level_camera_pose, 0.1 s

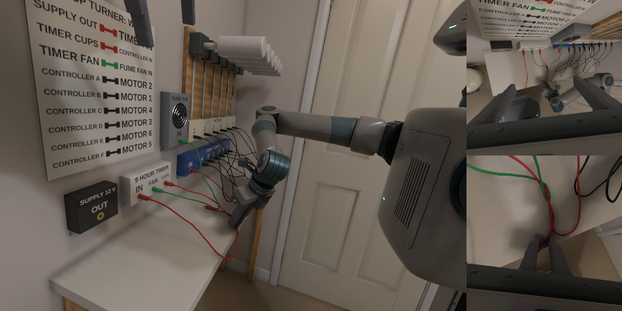R 48 387 624, -29 89 34, 76 0 64, 21. L -123 -111 413, 0 85 52, 29 -50 81, 128. Base. Camera 403, 3 25 97, 99 -10 0
R512597406471589534576500564021 L469472353500585552529450581128 B500500500

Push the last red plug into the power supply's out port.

R512597406471589534576500564000
